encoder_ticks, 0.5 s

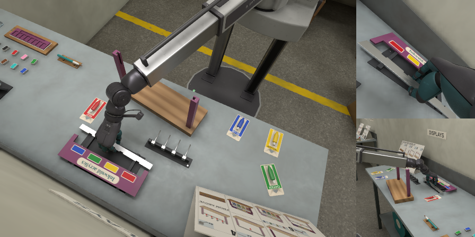R joints 20 78 307 21 -44 -34, 892 -236 25, 3 1 -100, 100 6 3, 17, tips 16 31 122, 21 64 123, 4 63 123, -12 62 120, -28 60 108. Torso joints 699. Base. Camera 1036 84 820, -42 -19 -89, -49 87 5
2271,2940,307,2288,1549,1664,17,16,31,122,21,64,123,4,63,123,-12,62,120,-28,60,108,699,0,0,2048

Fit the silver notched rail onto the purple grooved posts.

2260,2966,254,2259,1629,1715,2,17,50,115,20,52,120,4,57,120,-12,58,119,-28,59,108,699,0,0,2048
